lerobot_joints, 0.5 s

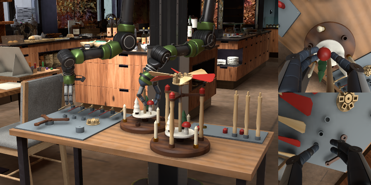R joints 57 0 85 -31 -103 -61, 228 -540 99, 7 0 -100, 100 3 7, 29, tips 0 -24 146, 12 22 147, -12 22 146. L joints -46 5 83 20 -58 146, 380 -130 122, -4 7 -100, 27 -96 -8, 29, tips 0 23 144, 12 -23 146, -12 -23 146. Torso joints 835. Base. Camera 2119 -199 539, -98 1 -21, 1 100 -1
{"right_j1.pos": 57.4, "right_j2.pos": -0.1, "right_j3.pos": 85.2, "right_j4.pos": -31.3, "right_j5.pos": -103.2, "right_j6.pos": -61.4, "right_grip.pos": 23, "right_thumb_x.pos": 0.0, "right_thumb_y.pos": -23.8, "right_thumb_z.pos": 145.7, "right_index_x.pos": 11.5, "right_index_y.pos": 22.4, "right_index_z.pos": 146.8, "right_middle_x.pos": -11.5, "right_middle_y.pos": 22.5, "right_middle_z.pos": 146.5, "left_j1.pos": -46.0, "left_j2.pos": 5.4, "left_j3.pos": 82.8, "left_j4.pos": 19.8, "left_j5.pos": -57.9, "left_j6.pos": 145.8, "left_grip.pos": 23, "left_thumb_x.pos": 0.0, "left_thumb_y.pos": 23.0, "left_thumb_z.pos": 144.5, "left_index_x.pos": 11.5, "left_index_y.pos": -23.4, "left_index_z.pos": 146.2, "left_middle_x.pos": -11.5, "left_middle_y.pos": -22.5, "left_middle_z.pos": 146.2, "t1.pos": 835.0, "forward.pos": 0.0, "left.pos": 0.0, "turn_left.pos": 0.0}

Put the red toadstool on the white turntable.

{"right_j1.pos": 57.4, "right_j2.pos": -0.1, "right_j3.pos": 85.2, "right_j4.pos": -31.3, "right_j5.pos": -103.2, "right_j6.pos": -61.4, "right_grip.pos": 23, "right_thumb_x.pos": 0.0, "right_thumb_y.pos": -24.0, "right_thumb_z.pos": 146.0, "right_index_x.pos": 11.5, "right_index_y.pos": 22.3, "right_index_z.pos": 146.8, "right_middle_x.pos": -11.5, "right_middle_y.pos": 22.5, "right_middle_z.pos": 146.4, "left_j1.pos": -46.4, "left_j2.pos": 5.8, "left_j3.pos": 80.4, "left_j4.pos": 19.3, "left_j5.pos": -55.9, "left_j6.pos": 145.6, "left_grip.pos": 11, "left_thumb_x.pos": 0.0, "left_thumb_y.pos": 8.4, "left_thumb_z.pos": 139.6, "left_index_x.pos": 11.5, "left_index_y.pos": -10.7, "left_index_z.pos": 142.3, "left_middle_x.pos": -11.5, "left_middle_y.pos": -11.2, "left_middle_z.pos": 142.3, "t1.pos": 835.0, "forward.pos": 0.0, "left.pos": 0.1, "turn_left.pos": 0.0}
